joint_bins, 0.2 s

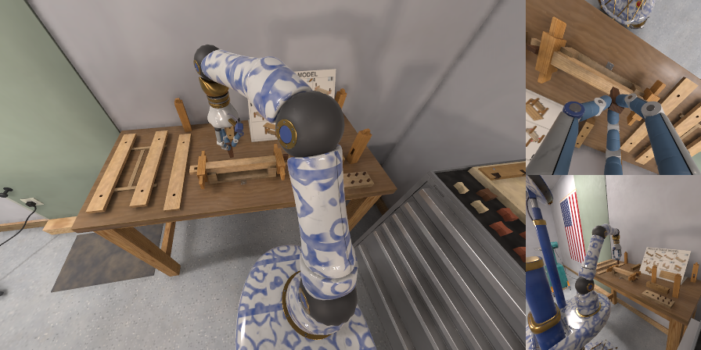R joints -9 26 20 74 -11 83 -60, 521 181 207, -1 -5 -100, 1 100 -5, 9, tips 0 -12 147, 12 6 148, -11 6 147. Torso joints 474. Base. Camera 16 140 643, 63 -9 -77, -14 -99 0

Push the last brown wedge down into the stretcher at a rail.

117 139 129 116 124 130 139 0 128 128 128 128 128 128 128 128 128 128 128 128 128
